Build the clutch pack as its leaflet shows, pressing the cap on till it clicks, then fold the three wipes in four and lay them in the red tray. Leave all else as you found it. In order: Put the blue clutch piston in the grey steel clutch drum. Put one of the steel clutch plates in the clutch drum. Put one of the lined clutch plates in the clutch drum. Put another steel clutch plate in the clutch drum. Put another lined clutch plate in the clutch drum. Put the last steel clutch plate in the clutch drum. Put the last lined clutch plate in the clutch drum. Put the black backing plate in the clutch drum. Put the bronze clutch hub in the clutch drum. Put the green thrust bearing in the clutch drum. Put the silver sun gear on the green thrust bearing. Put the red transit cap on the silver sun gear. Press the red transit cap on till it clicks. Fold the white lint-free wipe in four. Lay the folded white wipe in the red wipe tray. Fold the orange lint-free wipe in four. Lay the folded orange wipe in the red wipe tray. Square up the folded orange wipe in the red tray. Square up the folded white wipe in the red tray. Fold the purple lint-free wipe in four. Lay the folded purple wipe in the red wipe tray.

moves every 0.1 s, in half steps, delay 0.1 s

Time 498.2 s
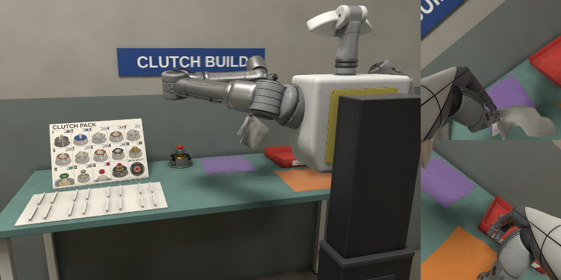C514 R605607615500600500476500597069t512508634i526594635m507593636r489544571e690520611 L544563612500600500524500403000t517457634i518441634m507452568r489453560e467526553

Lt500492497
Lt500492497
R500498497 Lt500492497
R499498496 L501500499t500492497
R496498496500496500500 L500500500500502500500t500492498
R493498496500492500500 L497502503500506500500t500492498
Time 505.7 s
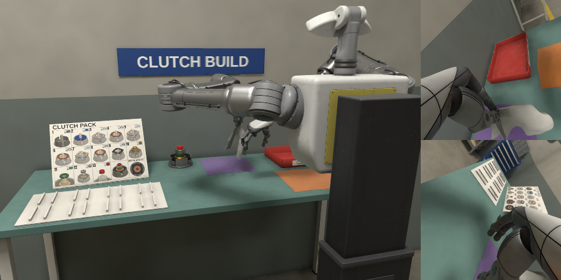C514 R552599601492594534403500477069t512508634i526594635m507593636r489544571e650501613 L533581639501600500430501428000t517457633i518441634m507452568r489453560e464536549

R575508495485502495500 L498504472496498496500t500492497
R586512495482502495500 L497508459494498494500t500492497
R595514495479504495500 L496510449493496493500t500492498e480500467
R598522498479506495500 L493514440490496490500t500492498e477496461
R596532499479506495500 L492514436489496488500t500492497e474502453
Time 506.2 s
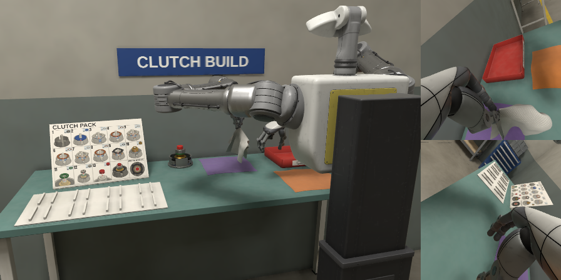C514 R573602600495598519402499480069t512508634i526594635m507593636r489544571e672502612 L532583629506600496432501427000t517457633i518441634m507452568r489453560e459536540

R589540501480506494500 L490514432489494488500t500492497e476504451
R579538505482506495500 L492514433489494488500t500492497
R566536503485506495500 L490518432489496488500t500492497
R555528503489506497500 L490514432489496488500t500492497
R538520499492504497500 L490516432489494488500t500492497
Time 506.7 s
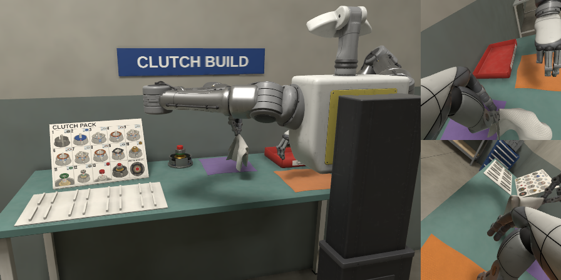C514 R594612600499600503401499485069t512508634i526594635m507593636r489544571e688507609 L530587611517598487436501423000t517457633i518441634m507452568r489453560e452536525

R524512499 L490516432490494487500t500492497
R513506499499500499500 L490516435490496490500t500492498
L490514440490496490500t500492498
L494512450492496491500t500492497
L497510459493498493500t500492497
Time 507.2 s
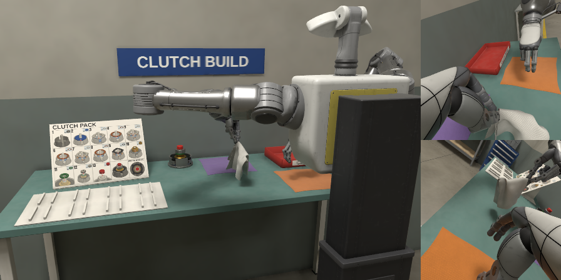C514 R598614600500600500401500487069t512508634i526594635m507593636r489544571e690508608 L527591595526595481439501420000t517457634i518441634m507452568r489453560e449534513

R501498499 L498506472496498496500t500492497
L499502482497498497500t500492497
Lt500492497
L502498496t500492497
Lt500492497
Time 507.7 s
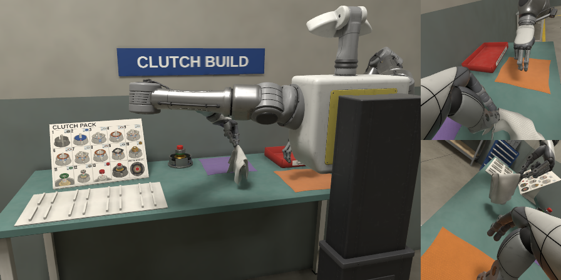C514 R598614600500600500401500487069t512508634i526594635m507593636r489544571e690507608 L526593589530593478441500419000t517457633i518441634m507452568r489453560e448533507

L503498497t500492498
Lt500492498
Lt500492497
Lt500492497
L503500500t500492497
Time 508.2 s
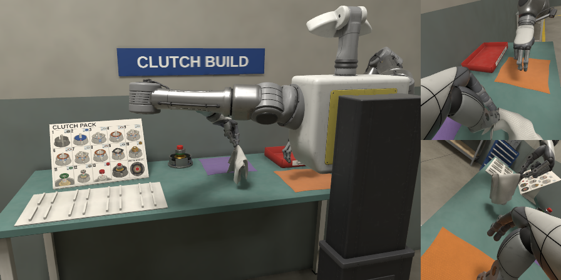C514 R598614600500600500401500487069t512508634i526594635m507593636r489544571e690507608 L526593589530593478441500419000t517457633i518441634m507452568r489453560e448533507

L504504502t500492497
L507510504t500492497
L510516507t500492497
L512524513t500492497
L517530517t500492498
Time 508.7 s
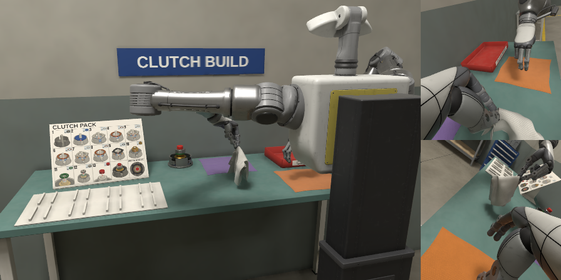C514 R598614600500600500401500487069t512508634i526594635m507593636r489544571e690507608 L528596590530593478441500419000t517457633i518441634m507452568r489453560e448536510

L519534523501500501500t500492498e509528538
L525534529504500504500t500492497e512530544
L528534532507500507500t500492497e513538543
L526532533507500510500t500492497
L526532533507500510500t500492497
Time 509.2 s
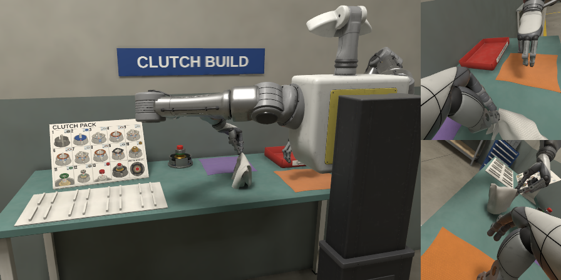C514 R598614600500600500401500487069t512508634i526594635m507593636r489544571e690507609 L533605598527594480441500419000t517457633i518441634m507452568r489453560e451545520

L526532533508500509500t500492497
L526532533510500510500t500492497
L526532533510500510500t500492497
L527530535508498509500t500492498
L529532533508498509500t500492498
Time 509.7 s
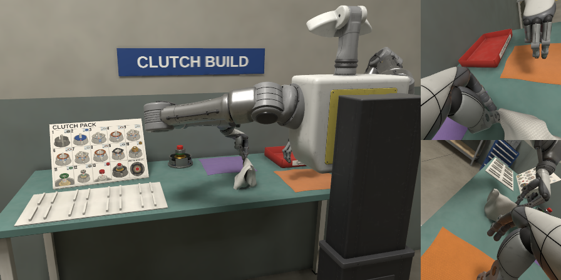C514 R598614600500600500401500487069t512508634i526594635m507593636r489544571e690507609 L539614607520597485440500420000t517457633i518441634m507452568r489453560e455553528

L526532533507500510500t500492497
L526532533507500510500t500492497
L526532533508500509500t500492497
L526534533508500509500t500492497
L526532533508500509500t500492497
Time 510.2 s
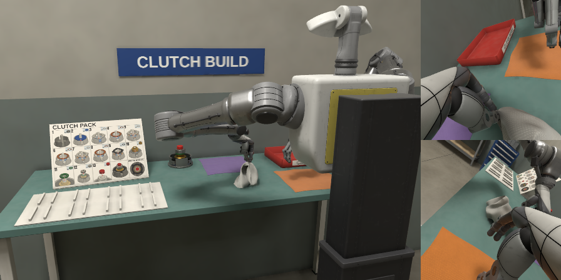C514 R598614600500600500401500487069t512508634i526594635m507593636r489544571e690507609 L546624618511599492440500420000t517457633i518441634m507452568r489453560e464565540

L526532533510500510500t500492497
L526532530508500509500t500492497
L525528529507500507500t500492498
L521524525507498507500t500492498
L515518519506498506500t500492498
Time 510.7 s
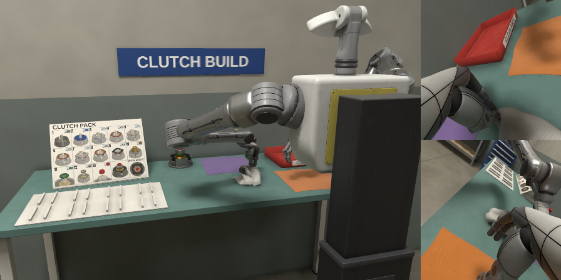C514 R598614600500600500401500487069t512508634i526594635m507593636r489544571e690507609 L552632627503600497440500420000t517457633i518441634m507452568r489453560e473573547

L510514513504500504500t500492497
L507508507t500492497
L504502502501500501500t500492497
L503500500501500501500t500492497
Lt500492497
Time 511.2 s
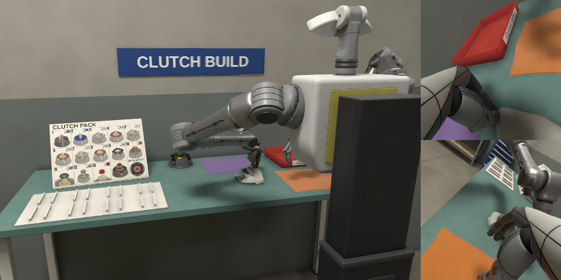C514 R598614600500600500401500487069t512508634i526594635m507593636r489544571e690507609 L554635630501600499441500419000t517457633i518441634m507452568r489453560e475575548

Lt500492497
Lt500492497
Lt500492497
Lt500492497
L497498497t500492497
Lt500492498
Lt500492498
Lt500492498
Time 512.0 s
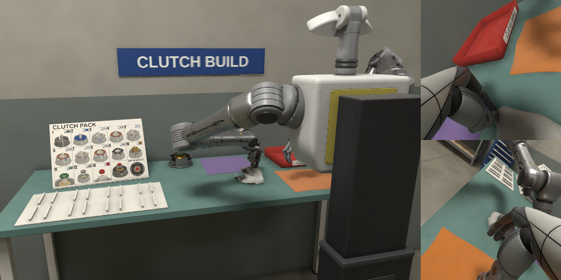C514 R598614600500600500401500487069t512508634i526594635m507593636r489544571e690507609 L554635630500600500441500420000t517457634i518441634m507452568r489453560e475576548

Lt500492497
Lt500492497
Lt500493497
Lt499500499i500500499m500500502r500501503
Lt498512501i499488501m500501505r500503507
Lt497519501i499481501m499501510r500502507
Lt497518501i499482501m499501506r500501506
Lr500501505
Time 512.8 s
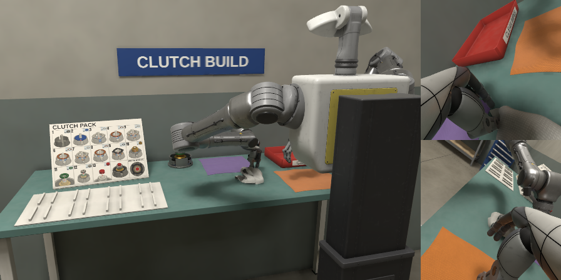C514 R598614600500600500401500487069t512508634i526594635m507593636r489544571e690507609 L554635630500600500441500420014t515471634i517427635m507453575r489456567e475576548

Lm500500502
hold
Lm500500502
L501494499m500500502
L501488499m500500502
L501478501
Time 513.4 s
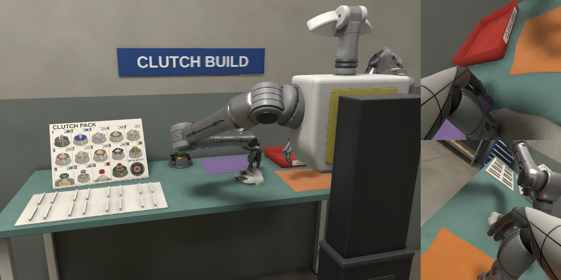C514 R598614600500600500401500487069t512508634i526594635m507593636r489544571e690507609 L554635630500600500441500420024t514477634i517421635m507453578r489457571e475575548

L503468503
L497458500500504500500
L486456497500508500500
L466466488500514500500
L450480479500520500500
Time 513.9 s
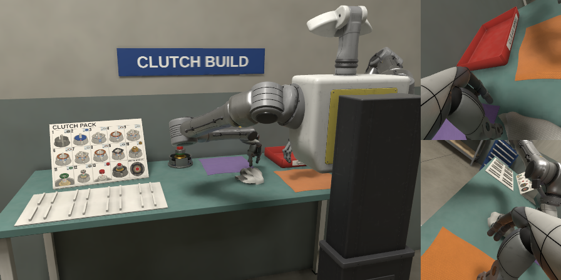C514 R599614600500600500401500487069t512508634i526594635m507593636r489544571e690507609 L552626630500600500437500422024t514478634i517421635m507453580r489457571e471567549

L440488475499524499500e461444476
L441492473499524499500e464444477
L441492473500524500500
L441492473500524500500
L441490476500524500500
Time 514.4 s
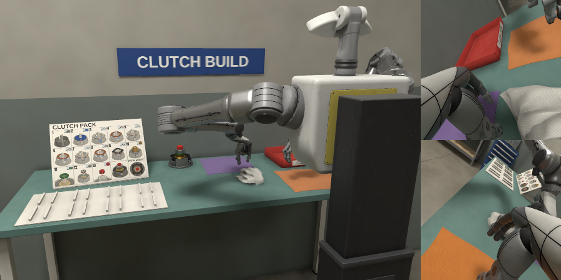C514 R598614600500600500401500487069t512508634i526594635m507593636r489544571e690507608 L536624624500600501422501437024t514478634i517421635m507453580r489457571e461554541

L443492475497524500500
L441494473497524500500
L440492475499524501500
L440492475499524501500
L443492475497524500500
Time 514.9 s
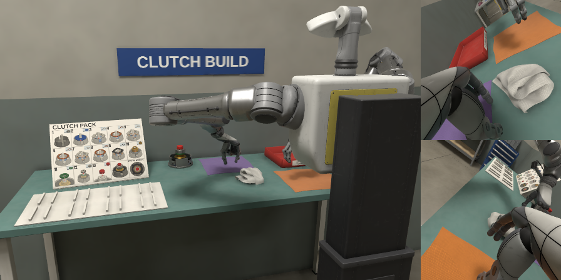C514 R598614600500600500401500487069t512508634i526594635m507593636r489544571e690507608 L520622618500600501410500456024t514478634i517421635m507453580r489457571e456547534

L447494476497524500500
L452496479500520500500
L461494482500516500500
L471494484499514501500
L480498488
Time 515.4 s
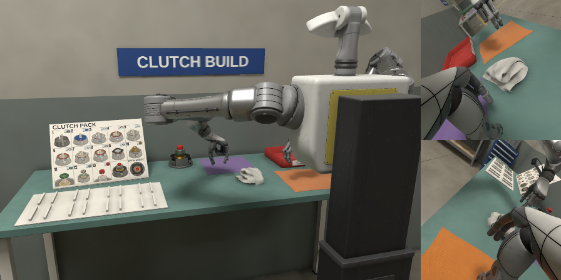C514 R598614600500600500401500487069t512508634i526594635m507593636r489544571e690507608 L508620613501600501404501473024t514478634i517421635m507453580r489457571e454546529

L489498494499504501500
hold
hold
L501498499
hold
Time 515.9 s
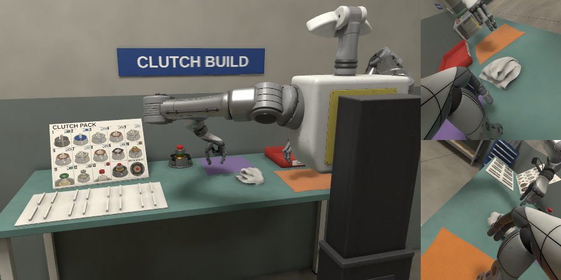C514 R598614600500600500401500487069t512508634i526594635m507593636r489544571e690507608 L505620612500600500403500476024t514478634i517421635m507453580r489457571e454546529

hold
L506500497
L509502497
L514506497
L520510498
L527514496e508506517
L531516495
